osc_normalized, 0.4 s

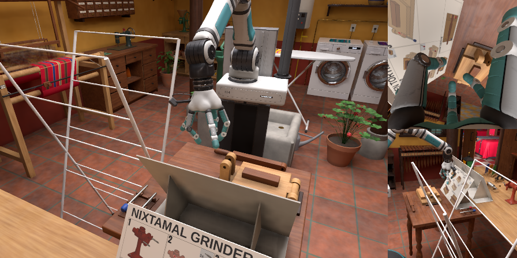R 662 3 260, 15 17 -97, -71 70 2, 50, tips 0 -33 146, 113 -37 129, 19 26 146, -19 26 146, -113 -36 129. Base. Camera 1343 195 649, -84 -30 -45, -33 94 0

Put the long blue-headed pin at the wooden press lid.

[0.289, -0.462, 0.164, 0.016, 0.025, -0.006, 0.37, 0.000, 0.000, 0.000, 0.000, 0.000, 0.000, 0.000, 0.000, 0.000, 0.000, 0.000, 0.000, 0.000, 0.000, 0.000, 0.000, 0.000, 0.000]
